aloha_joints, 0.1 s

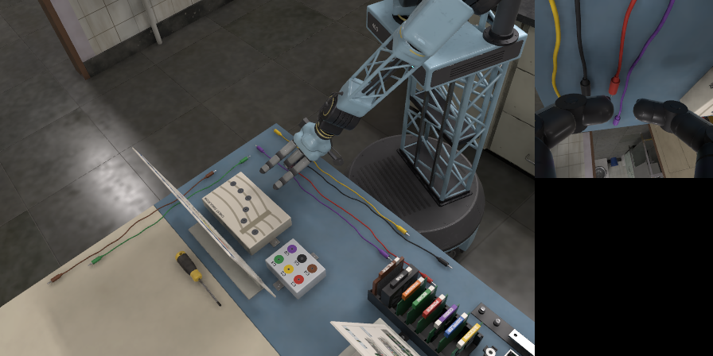R joints -71 56 -42 133 -17 -4 38, 541 148 52, 41 -35 -85, 86 46 22, 18, tips 0 -22 158, 30 122 159, 0 19 160, -30 122 159. Torso joints 581. Base. Camera 817 1086 1157, -12 -63 -77, -93 34 -13
[-1.243, 0.979, -0.724, 2.327, -0.298, -0.071, 0.662, 0.11, 0.000, -0.022, 0.158, 0.030, 0.122, 0.159, 0.000, 0.019, 0.160, -0.030, 0.122, 0.159, 0.581, 0.000, 0.000, 0.000]

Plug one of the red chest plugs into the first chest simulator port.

[-1.295, 1.061, -0.745, 2.309, -0.283, -0.066, 0.664, 0.11, 0.000, -0.022, 0.158, 0.030, 0.125, 0.157, 0.000, 0.019, 0.160, -0.030, 0.125, 0.157, 0.581, 0.000, 0.000, 0.000]
